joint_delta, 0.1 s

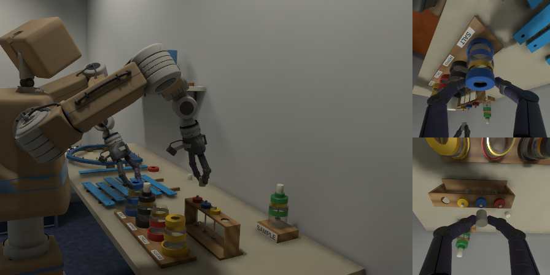R joints 129 21 -121 97 -65 16 75, 482 -210 191, 29 0 -96, 1 100 0, 15, tips 0 -15 144, 0 16 145. L joints 118 14 -111 129 -51 -18 68, 354 36 125, 36 -37 -86, 71 71 -1, 48, tips 0 31 145, 0 -34 146. Torso joints 486. Base. Camera -79 -1191 527, 49 85 -18, 87 -49 4

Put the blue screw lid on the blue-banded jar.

R500500500500500500500486t500537476i500447451 L487499494498502486493486t500457479i500562459 B500500500
